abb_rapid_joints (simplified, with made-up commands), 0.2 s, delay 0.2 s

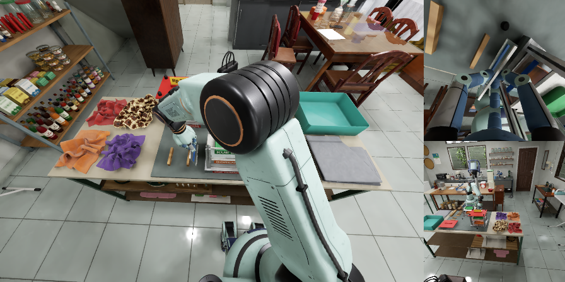R joints -44 36 90 -18 58 143, 386 325 920, 1 -22 -98, 4 -98 22, 0, tips 0 -10 146, 5 4 145, -5 4 145. Torso joints 270. Base. Camera 43 213 1507, 55 3 -84, 5 -100 0
MoveAbsJ [-43.6,35.8,90.5,-17.9,57.5,142.6], v10, fine, tool0;
g_MoveTo 0.0;
Set_thumb [0.0,-9.5,145.7];
Set_index [5.4,4.2,145.0];
Set_middle [-4.8,4.2,145.4];
Set_torso [270.3];
Set_base [0.0,0.0,0.0];

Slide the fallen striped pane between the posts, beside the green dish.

MoveAbsJ [-39.4,29.3,97.0,-8.2,48.7,132.8], v200, fine, tool0;
g_MoveTo 18.1;
Set_thumb [0.0,9.7,133.8];
Set_index [-17.2,-9.8,126.3];
Set_middle [18.3,-10.8,125.8];
Set_base [-0.1,0.1,0.0];
